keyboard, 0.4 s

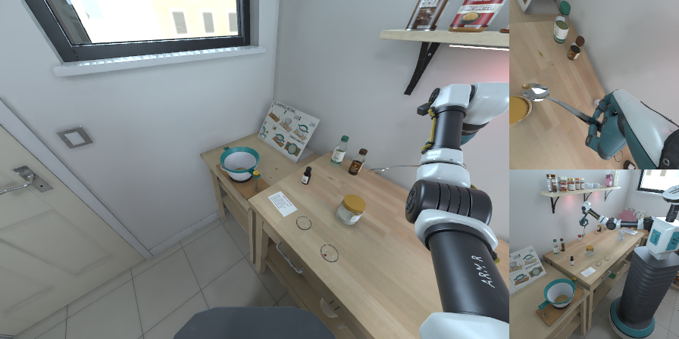R 568 366 421, -9 90 -42, 45 41 79, 4, tips 17 32 107, 18 59 108, 7 44 65, -10 42 57, -22 41 52. Base. Head 0 41. Camera 719, 0 66 75, 100 0 0

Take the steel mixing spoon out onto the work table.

> d26 f14 s29 k1 e16 l1 x4
